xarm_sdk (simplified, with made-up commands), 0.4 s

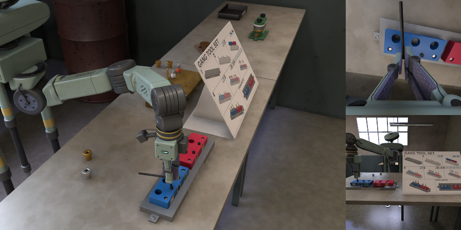R 826 -147 98, 0 0 -100, -16 99 0, 3. Base. Camera 1118 -764 767, -34 75 -56, 91 41 -1
arm.set_servo_cartesian([826.4, -146.6, 98.5, -179.8, 0.1, -170.7])
arm.set_gripper_position(25)
base.move(0.0, 0.0, 0.0)

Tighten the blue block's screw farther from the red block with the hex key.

arm.set_servo_cartesian([828.3, -148.9, 98.3, -179.8, -0.4, -116.5])
arm.set_gripper_position(0)
